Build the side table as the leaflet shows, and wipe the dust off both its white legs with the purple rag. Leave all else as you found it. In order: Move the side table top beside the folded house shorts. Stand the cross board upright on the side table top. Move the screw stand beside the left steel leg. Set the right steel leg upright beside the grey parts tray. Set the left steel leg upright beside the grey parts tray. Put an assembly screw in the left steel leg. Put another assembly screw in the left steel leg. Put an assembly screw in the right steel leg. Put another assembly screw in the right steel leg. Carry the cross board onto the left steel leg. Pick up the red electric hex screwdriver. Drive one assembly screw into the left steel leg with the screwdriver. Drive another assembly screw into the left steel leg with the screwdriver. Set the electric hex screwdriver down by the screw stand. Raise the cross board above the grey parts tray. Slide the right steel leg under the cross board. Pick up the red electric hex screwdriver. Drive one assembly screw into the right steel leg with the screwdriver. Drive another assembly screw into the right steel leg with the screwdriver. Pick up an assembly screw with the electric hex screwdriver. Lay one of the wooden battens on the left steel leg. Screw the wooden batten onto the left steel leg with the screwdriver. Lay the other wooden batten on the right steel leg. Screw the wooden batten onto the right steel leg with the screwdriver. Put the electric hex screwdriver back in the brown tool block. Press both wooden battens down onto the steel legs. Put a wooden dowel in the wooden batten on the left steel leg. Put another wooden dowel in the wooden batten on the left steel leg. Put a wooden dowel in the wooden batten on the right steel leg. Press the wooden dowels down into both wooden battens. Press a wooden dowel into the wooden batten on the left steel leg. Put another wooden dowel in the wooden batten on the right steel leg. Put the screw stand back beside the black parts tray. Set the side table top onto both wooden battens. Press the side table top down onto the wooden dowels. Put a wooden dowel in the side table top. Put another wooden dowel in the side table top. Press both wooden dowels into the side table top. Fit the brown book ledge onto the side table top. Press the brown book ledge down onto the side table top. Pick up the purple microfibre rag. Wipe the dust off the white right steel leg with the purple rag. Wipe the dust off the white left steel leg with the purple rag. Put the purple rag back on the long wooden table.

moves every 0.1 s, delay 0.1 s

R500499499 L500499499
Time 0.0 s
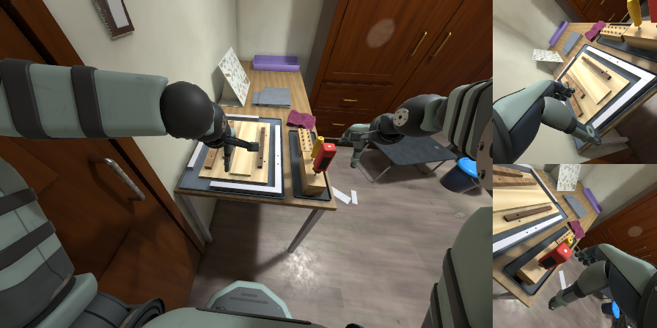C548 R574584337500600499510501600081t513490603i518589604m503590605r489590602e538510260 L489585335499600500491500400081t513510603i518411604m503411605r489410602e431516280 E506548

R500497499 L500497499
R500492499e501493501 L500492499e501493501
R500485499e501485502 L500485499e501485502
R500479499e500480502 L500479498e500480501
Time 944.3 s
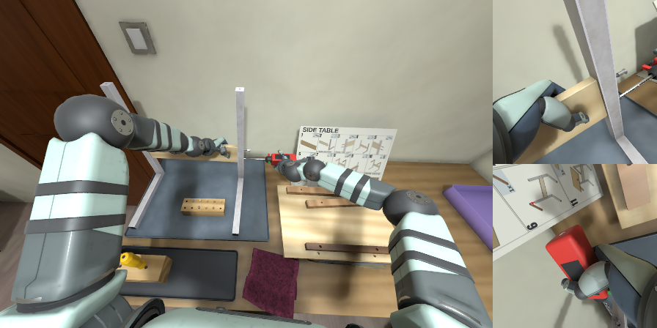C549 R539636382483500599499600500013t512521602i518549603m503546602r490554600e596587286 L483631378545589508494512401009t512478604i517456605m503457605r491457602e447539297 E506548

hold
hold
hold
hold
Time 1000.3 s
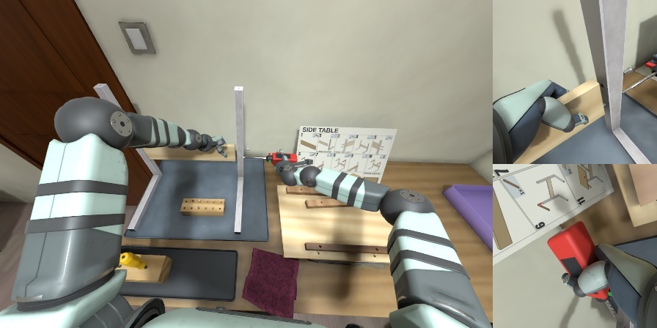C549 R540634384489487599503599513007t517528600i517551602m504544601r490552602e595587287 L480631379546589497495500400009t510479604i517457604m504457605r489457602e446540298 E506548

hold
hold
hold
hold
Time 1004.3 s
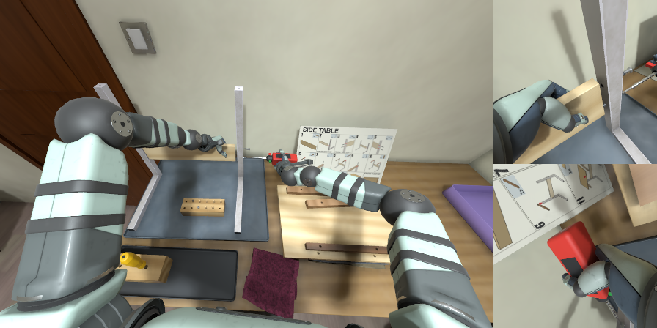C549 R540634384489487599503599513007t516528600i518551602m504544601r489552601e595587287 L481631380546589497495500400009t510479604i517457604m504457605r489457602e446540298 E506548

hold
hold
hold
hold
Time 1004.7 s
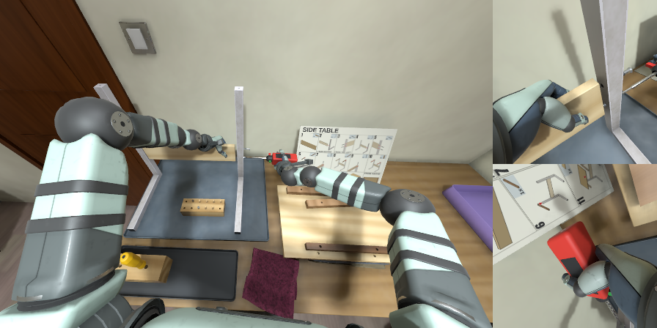C549 R540634384489487599503599513007t516528600i518551602m504544601r489552601e595587287 L481631380546589497495500400009t510479604i517457604m504457605r489457602e446540298 E506548

hold
hold
hold
hold
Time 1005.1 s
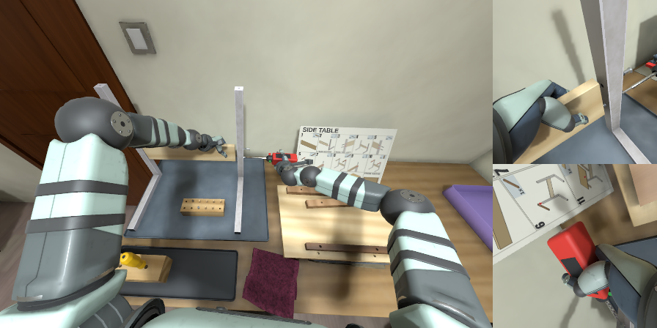C549 R540634384489487599503599513007t516528600i518551602m504544601r489552601e595587287 L481631380546589497495500400009t510479604i517457604m504457605r489457602e446540298 E506548

R500500498
R499500498
R498499498
R498499498
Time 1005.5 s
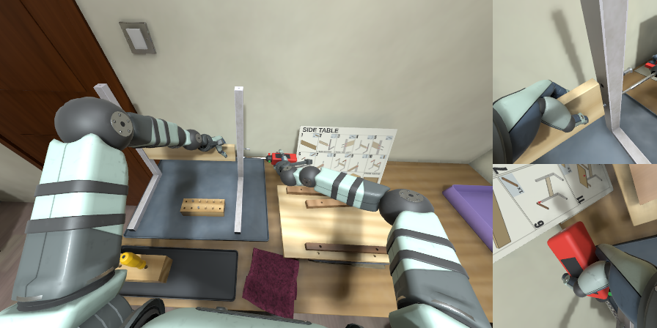C549 R539634384489487599503599513007t516528600i518551602m504544601r489552601e595587287 L481631380546589497495500400009t510479604i517457604m504457605r489457602e446540298 E506548

R498500498
R498500498
R497499498
R497499498
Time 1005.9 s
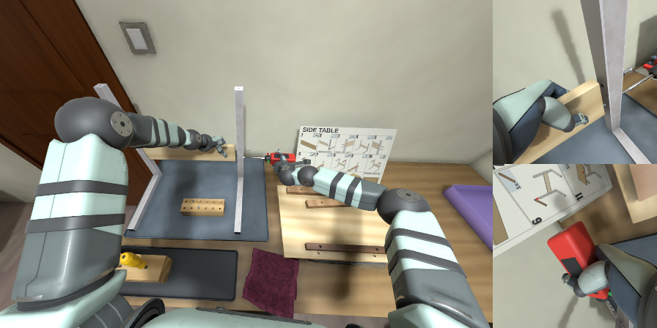C549 R538634384489487599503599513007t516528600i518551602m504544601r489552601e594588288 L481631380546589497495500400009t510479604i517457604m504457605r489457602e446540298 E506548

R496500498
R496500498 L504499497
R495499498 L505499497
R494499498 L506499497
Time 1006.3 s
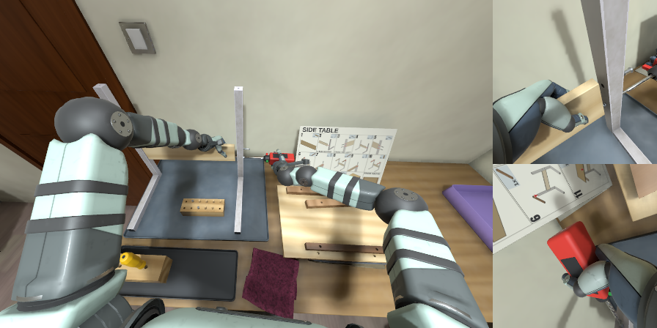C549 R537634384489487599503599513007t516528600i518551602m504544601r489552601e593588288 L480631380546589498495500400009t510479604i517457604m504457605r489457602e446540298 E506548

R493499498 L507499497t507451470m501519487
R493499497 L508499497
L509499496
hold
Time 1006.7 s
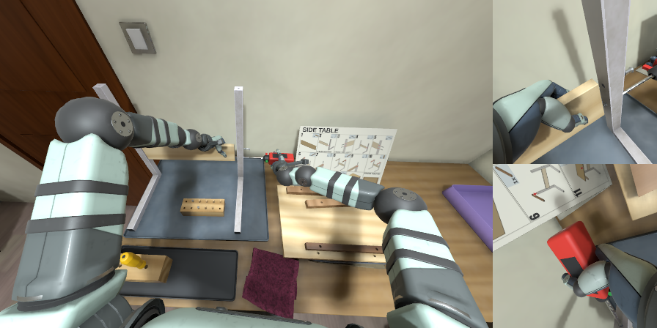C549 R536634384489487598503599514007t517528600i518551602m504544601r489552601e592588289 L480631380546589498495500400009t509479604i517457604m503457605r489457602e446540298 E506548

L510499496
hold
Lt508451469i499526483m501520486
L510499496
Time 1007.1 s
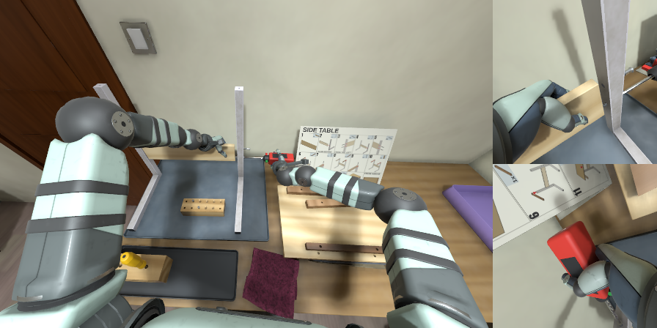C549 R536634384489487598503599514007t517528600i518551602m504544601r489552601e593588289 L481631380546589498495500400009t509479604i517457604m504457605r489457602e447540298 E506548

hold
R496500498 L510499496
hold
L510499496
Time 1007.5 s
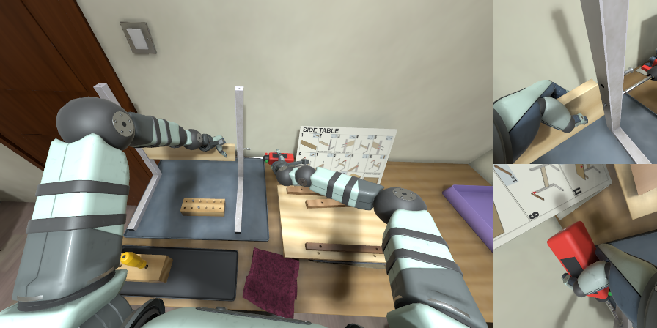C549 R536634385489487598503599514007t517528600i518551602m504544601r489552601e593588289 L481631380546589498495500400009t509479604i517457604m504457605r489457602e447540298 E506548

hold
L510499496
hold
L511499496
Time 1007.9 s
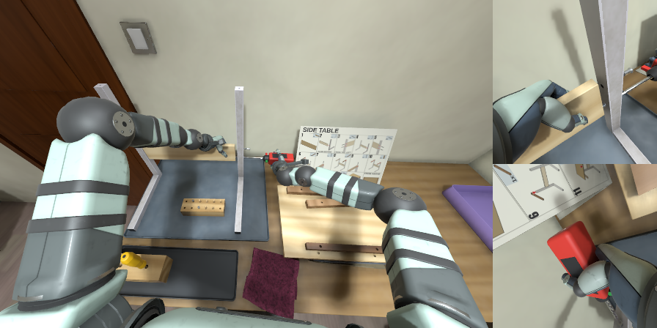C549 R536634385489487598503599514007t517528600i518551602m504544601r489552601e593588289 L481631380546589498496500400009t509479604i517457604m504457605r489457602e447540298 E506548

hold
hold
L511499496
hold
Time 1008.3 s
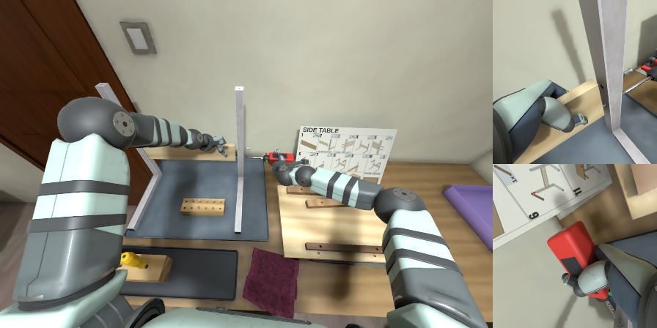C549 R536634385489486598503599514007t517528600i518551602m504544601r489552601e593588289 L481631380546589498496500400009t509479604i517457604m504457605r489457602e447540298 E506548

hold
hold
L511498496
L512498495
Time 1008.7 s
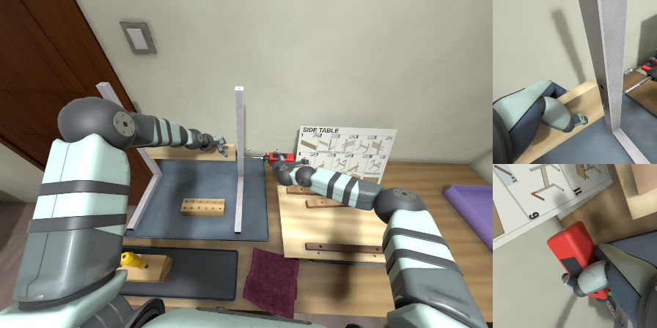C549 R536634385489486598503599514007t517528600i518551602m504544601r489552601e593588289 L481631380546589497496499400009t509479604i517457604m504457605r489457602e447540298 E506548

hold
hold
L512498496
hold
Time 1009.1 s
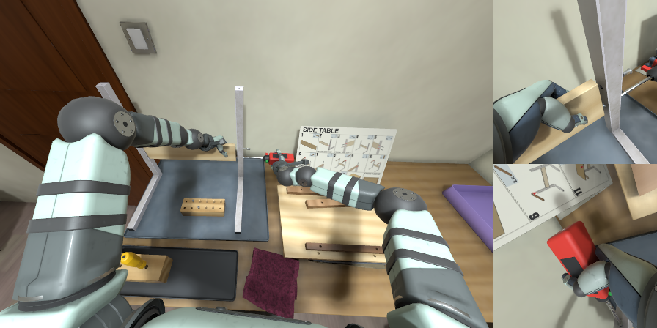C549 R536634384489486598503599514007t517528600i518551602m504544601r489552601e593588289 L482631380546589498496499400009t508479604i517457604m504457605r489457602e448540298 E506548

hold
hold
L512498495
hold
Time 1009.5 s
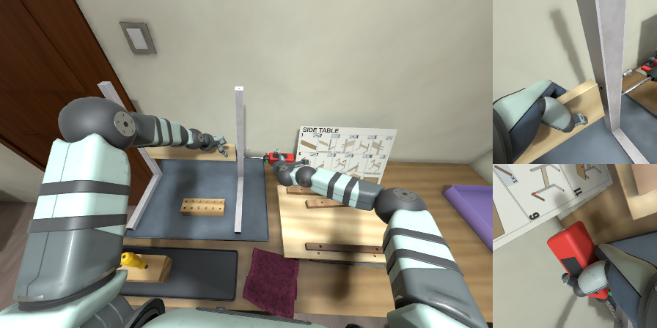C549 R536634384489486598503599514007t517528600i518551602m504544601r489552601e593588289 L482631380546589497496499400009t508479604i517457604m504457605r489457602e448540298 E506548

hold
L512498495
Lt510451469m501519487
L512498496
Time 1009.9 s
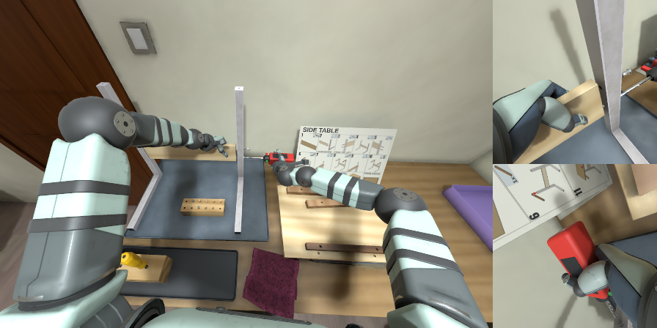C549 R537634384489486598503599514007t517528600i518551602m504544601r489552601e593588289 L482631380546589498496499400009t508479604i517457604m504457605r489457602e448540298 E506548

R499499497 L511498496
R503499497 L510498496
R506500497 L508498495
R508500497 L505498496
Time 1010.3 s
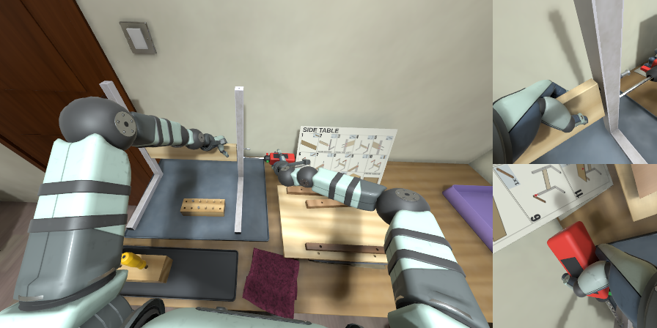C549 R538634384488486598503599514007t516528600i518551602m504544601r489552601e594588288 L483631380546589497495499400009t509479604i517457604m503457605r489457602e448540298 E506548

R508500498
Rt503534480m500494498r501494498
R505500498
hold
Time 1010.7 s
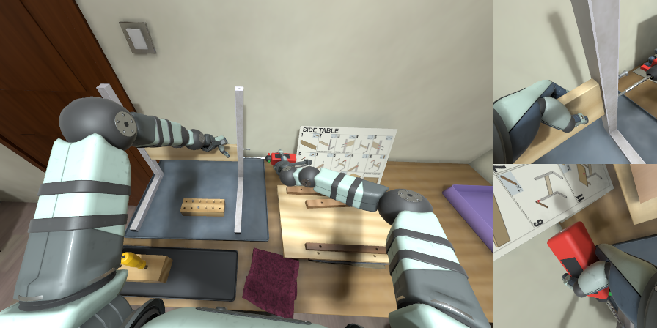C549 R539634384489487598503599514007t516528600i518551602m504545602r489552601e595588288 L483631380546589497495500400009t510479604i517457604m504457605r489457602e448540298 E506548

hold
Rm501493496
hold
hold
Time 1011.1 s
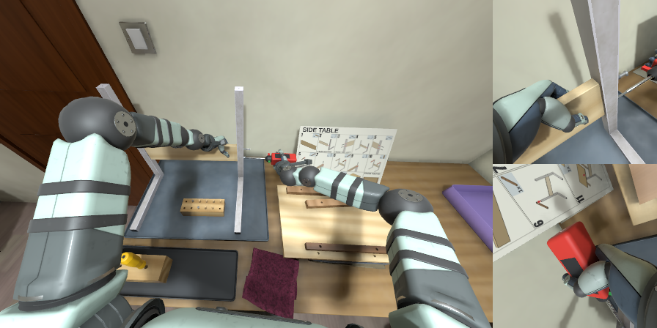C549 R539634384489487599503599513007t516528600i518551602m505544602r490552601e595588288 L483630380547588497495500400009t510479604i517457604m504457605r489457602e447540298 E506548

Rm499495498
hold
hold
Rm500493497
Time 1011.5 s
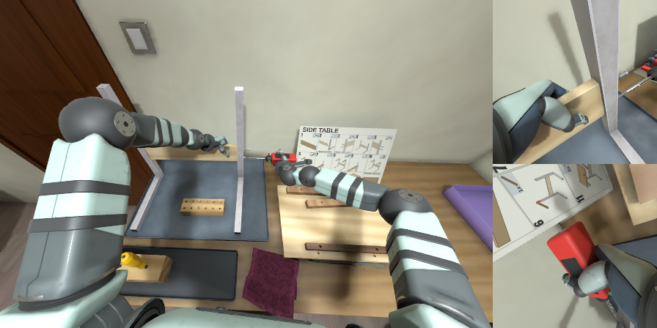C549 R539634384489487599503599513007t516528600i518551602m504545602r490552601e595587288 L483630380547588497495500400009t510479604i517457604m504457605r489457602e447540298 E506548

hold
hold
L501499497
hold
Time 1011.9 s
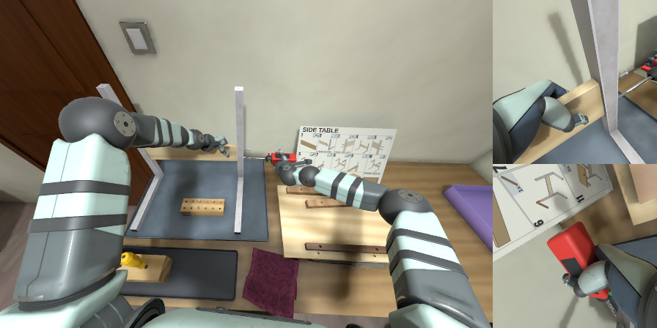C549 R539634384489487599503599513007t516528600i518551602m504545602r490552601e595587288 L483630380547588497495500400009t510479604i517457604m504457605r489457602e447540298 E506548

hold
Rm501492496
L500498496
L499498497
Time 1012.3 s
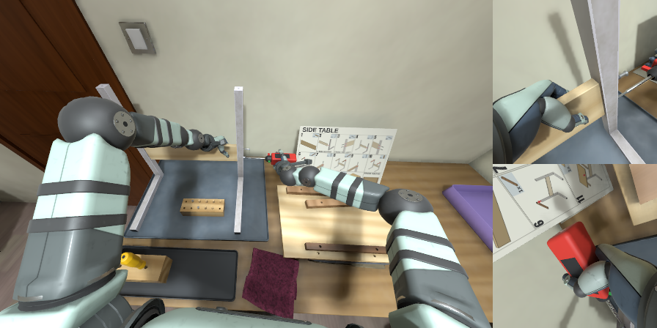C549 R539634384489487599503599513007t516528600i518551602m505544602r490552601e594587287 L482630379546589497495500400009t510479604i517457604m504457605r489457602e447539298 E506548

Rm499494497 L499499497
L499499497
hold
L501498497
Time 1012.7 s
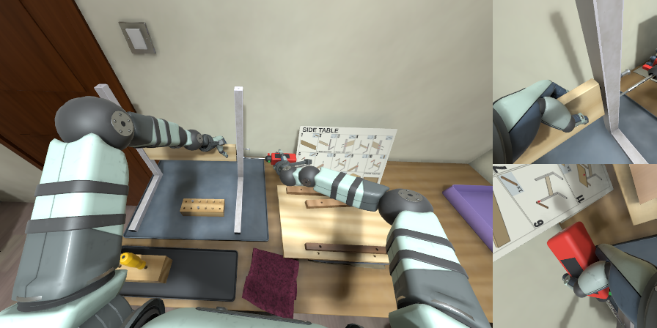C549 R539634384489487599503599513007t516528600i518551602m504544602r490552601e594587287 L481630379546589497495500400009t510479604i517457604m504457605r489457602e446540298 E506548

Rt504534481m500493496
hold
hold
hold
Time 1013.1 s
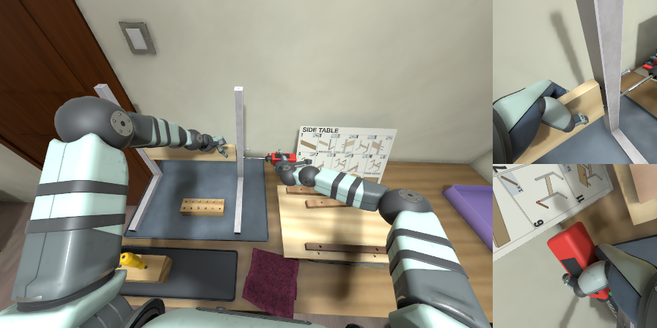C549 R539634384489487599503599513007t516528600i517551602m503544601r490552601e594587287 L481630379546589497495500400009t510479604i517457604m504457605r489457602e446539298 E506548

hold
hold
hold
hold
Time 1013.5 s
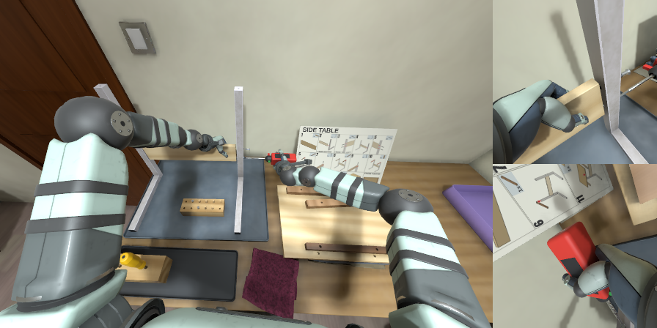C549 R539634384489487599503599513007t516528600i517551602m503544601r490552601e594587287 L481630379546589497495500400009t510479604i517457604m504457605r489457602e446539298 E506548

hold
hold
hold
hold
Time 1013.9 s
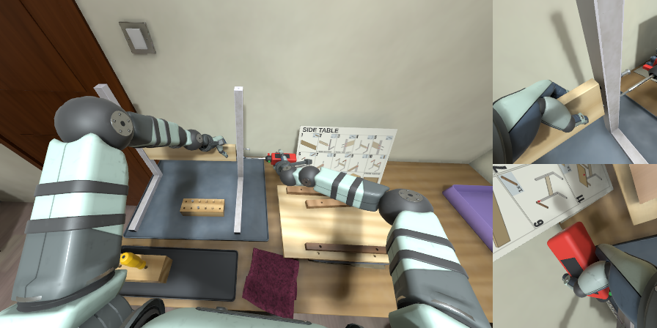C549 R539634384489487599503599513007t516528600i517551602m503544601r490552601e595587287 L481630379546589497495500400009t510479604i517457604m504457605r489457602e446539298 E506548

hold
hold
Lt507451469r501507497
hold
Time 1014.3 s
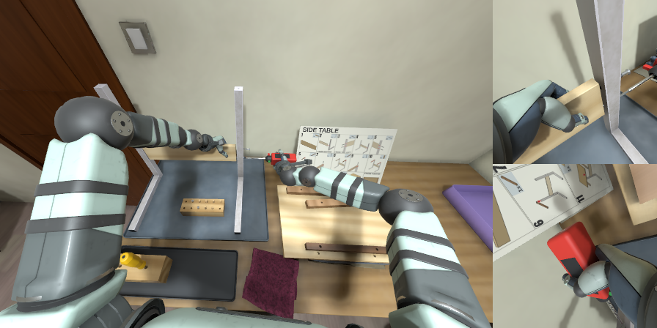C549 R539634384489487599503599513007t516528600i517551602m503544601r490552601e595587287 L481630379546589497495500400009t510479604i517457604m504457605r489457602e446539298 E506548

hold
hold
hold
hold
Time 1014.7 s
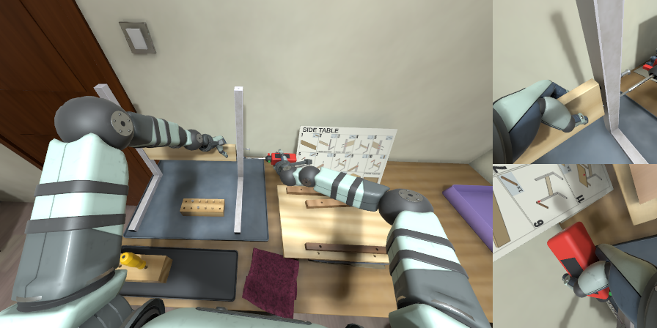C549 R539634384489487599503599513007t516528600i517551602m503544601r490552601e595587287 L481630379546589497495500400009t509479604i517457604m504457605r489457603e446539298 E506548

hold
Rt505534480m501493496r501495499
hold
hold
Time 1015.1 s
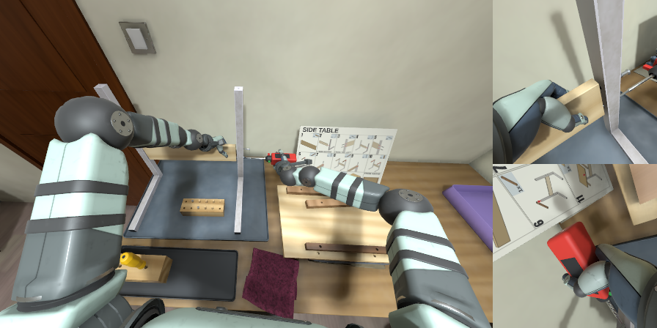C549 R539634384489487599503599513006t516528600i518551602m504544601r490552601e595587287 L481630379546589497495500400009t509479604i517457604m504457605r489457603e446539298 E506548

Rm500494498
hold
hold
hold
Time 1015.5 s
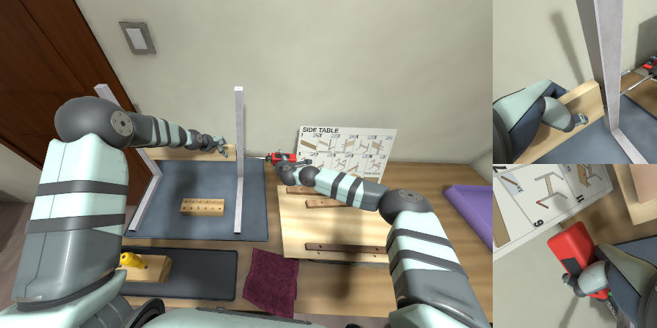C549 R539634384489487599503599513007t516528600i518551602m504544602r490552601e595587287 L481630379546589497495500400009t509479604i517457604m504457605r489457603e446539298 E506548

Lr502508496
Rm500493496
hold
hold
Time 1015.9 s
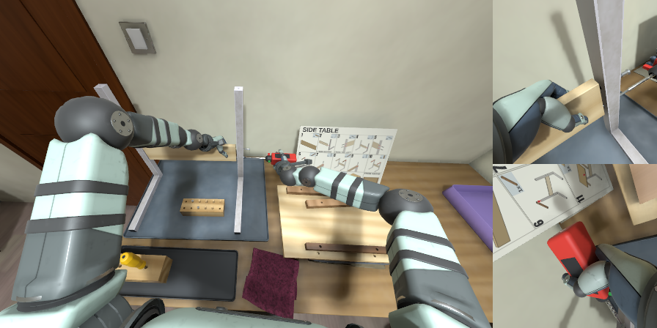C549 R539634384489487599503599513007t516528600i518551602m503544601r490552601e595587287 L481630379546589497495500400009t510479604i517457604m504457605r490457602e446539298 E506548

R499499498
R498499498
R497499498
R497499498
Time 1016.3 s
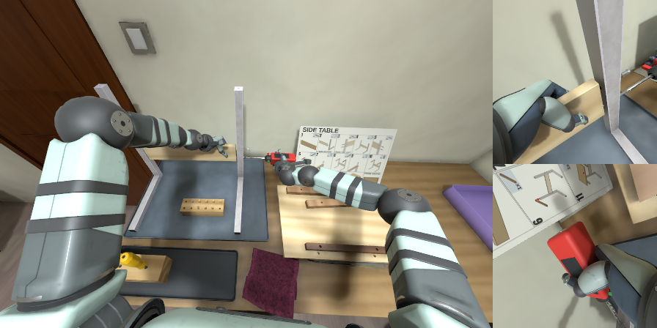C549 R538634384489487599503599513007t516528600i517551602m503544601r490552601e594587288 L481630379546589497495500400009t510479604i517457604m504457605r490457602e446539298 E506548

R498499498
R499500498
hold
R500499497
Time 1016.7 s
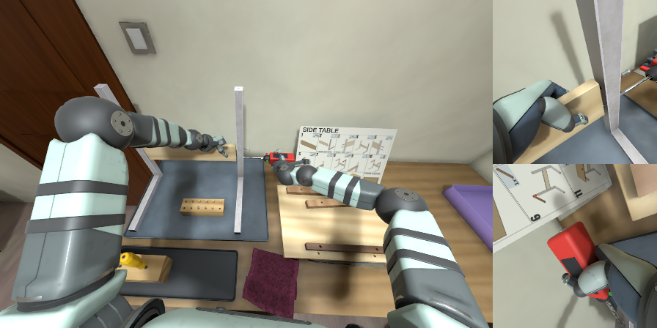C549 R537634384489487599503599513007t516528600i517551602m503544601r490552601e593588288 L481630379546589497495500400009t510479604i517457604m504457605r490457602e447539298 E506548

R498499497
R496499498
R495500498 L503499497
R494500498 L504499497
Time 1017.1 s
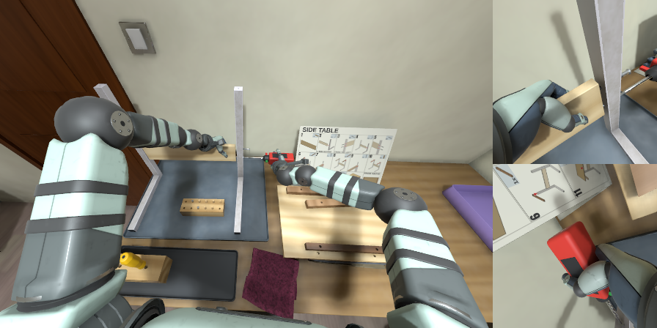C549 R536634384489487599503599514007t517528600i517551602m503544601r490552601e592588289 L481630379546589498495500400009t509479604i517457604m504457605r490457602e446539298 E506548

R493499498 L506499497
R493499497 L507499496
R492499497 L509498496
hold
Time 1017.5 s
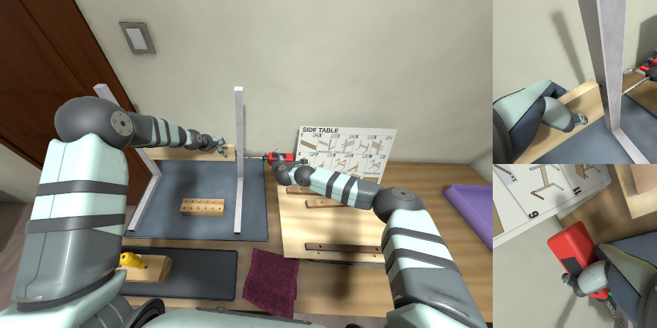C549 R535634384489487598503599514007t517528600i518551602m503544601r490552601e592588289 L481630380546589498495500400009t509479604i517457604m503457605r490457602e446539298 E506548

hold
R493499498 L510499496
hold
L510498495
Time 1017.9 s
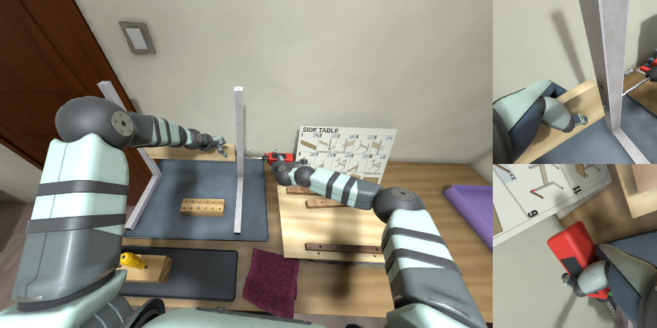C549 R535634384488486598503599514007t517528600i518551602m503544601r490551601e592588289 L481631380546589497495499400009t508479604i517457604m503457605r490457603e447539298 E506548

hold
hold
hold
hold
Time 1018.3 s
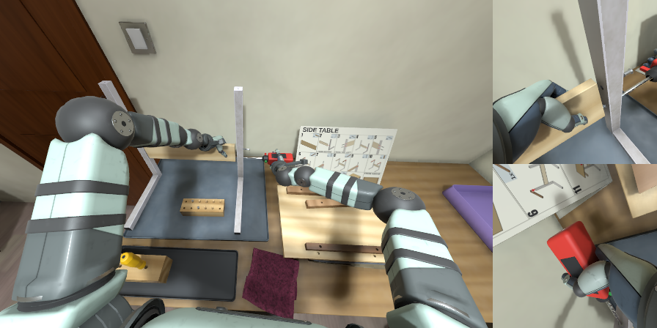C549 R535634384488486598503599514007t517528600i518551602m503544601r490551601e592588289 L481631380546589497495499400009t508479604i517457604m503457605r490457603e447539298 E506548

L511498495
hold
hold
hold
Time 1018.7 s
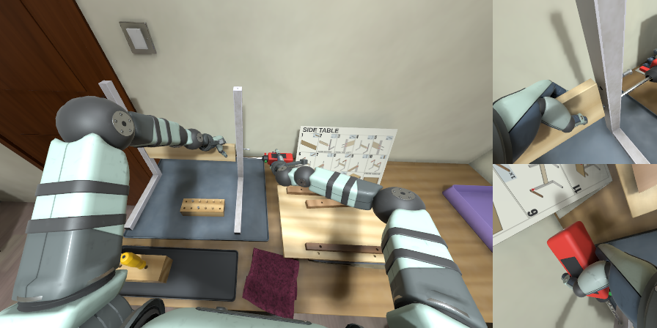C549 R535634384488486598503599515007t517528600i518551602m503544601r490551601e592588289 L481630380545589497495499400009t508479604i517457604m503457605r490457603e447539298 E506548

hold
R494499498
hold
L511498495
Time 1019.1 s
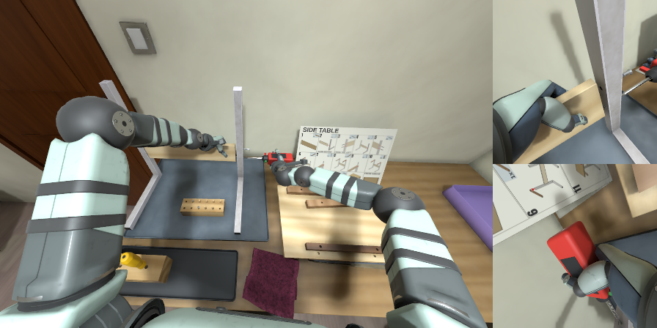C549 R535634384488486598503599515007t517528600i518551602m503544601r490551601e592588289 L481630380545589497495499400009t508478604i517457604m503457605r490457603e447539298 E506548

R494499497
L512498495
hold
Rt502534480m501493496
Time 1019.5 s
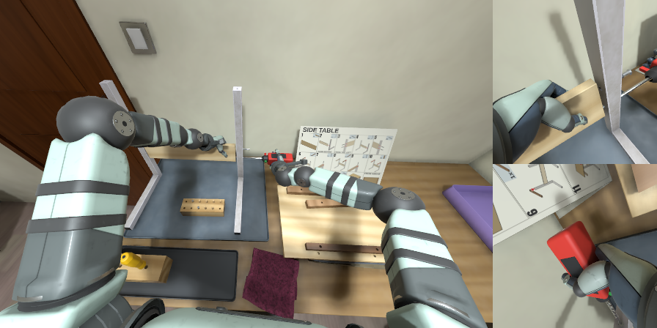C549 R535634384488486598503599515007t517528600i518551602m503544601r490551601e592588289 L481630380545589497495499400009t508478604i517457605m503457605r490457603e447539298 E506548

R494499498
hold
Rm500495498r500495498 Lt510451469m501520486r501508496
L512498495
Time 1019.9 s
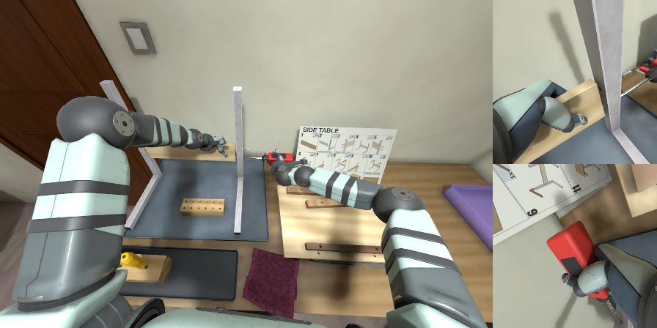C549 R535634384488486598503599515006t517528600i518550602m504543601r490551601e592588289 L481630380545589497496499400009t508478604i517457605m503457605r489457603e447539298 E506548

hold
hold
hold
hold
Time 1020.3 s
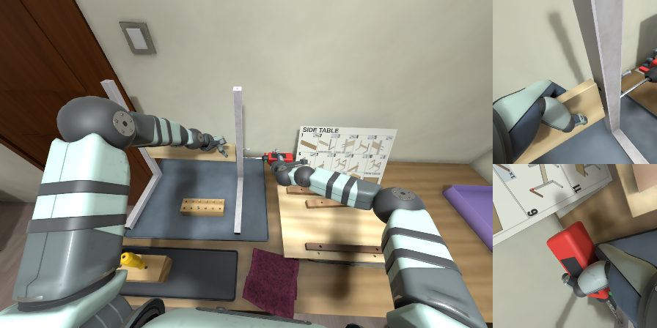C549 R535634384488486598503599515007t516528600i518550602m504544601r490551601e592588289 L482630380545589497495499400009t508478604i517457605m504457605r489457603e447539298 E506548

hold
L511498495
hold
L511498495
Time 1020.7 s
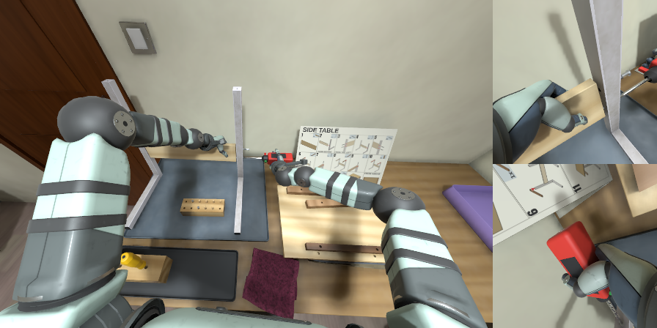C549 R535634384488485598503599515007t516528600i518550602m504544601r490551601e592588289 L482630380545589497495499400009t508478604i517457605m504457605r489457603e448539298 E506548

hold
hold
hold
hold
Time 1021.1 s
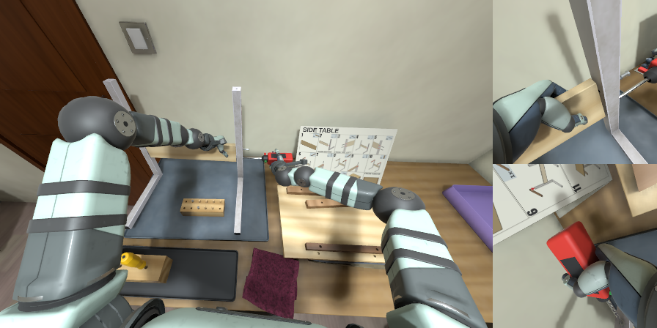C549 R535634384488485598503599515007t516528600i518550602m504544601r490551601e592588289 L482630380545589497495499400009t508478604i517457605m504457605r489457603e448539298 E506548

R494500497
hold
hold
hold
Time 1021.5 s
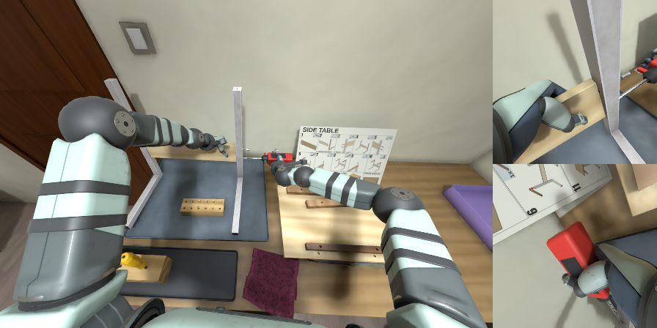C549 R535634384489485598503599515007t516528600i518550602m504544601r490551601e592588289 L482630380545589496495499400009t508478604i517457605m504457605r489457603e448539298 E506548

hold
hold
hold
hold
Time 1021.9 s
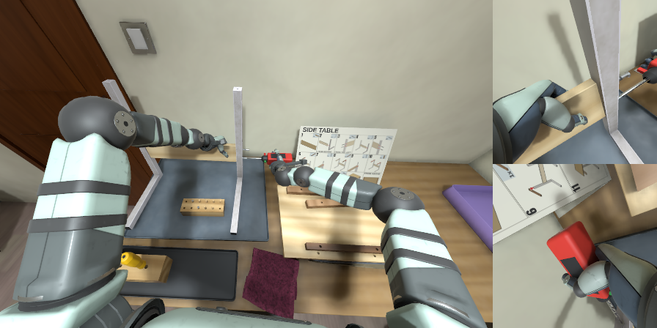C549 R534634384488486598503599515006t516528600i518550602m504544601r490551601e592588289 L482630380545589497495499400009t508478604i517457605m504457605r489457603e448539298 E506548

Lt511451469i499526483m501519487
hold
Rt503535480m500494497r501496499
R495499498
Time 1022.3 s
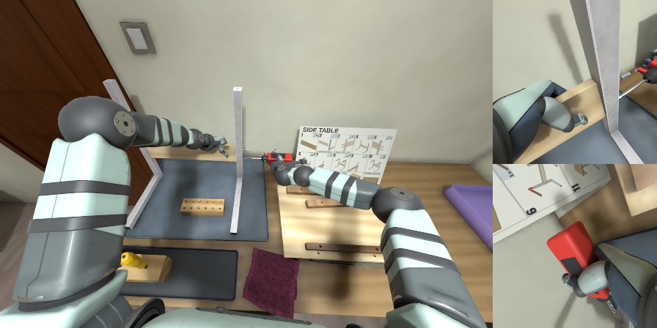C549 R534634384488486598503599514006t516528600i518550602m504544601r490551601e592588289 L482630380545589497495499400009t509478604i517457605m503457605r489457603e448539298 E506548

hold
R494500498
hold
hold
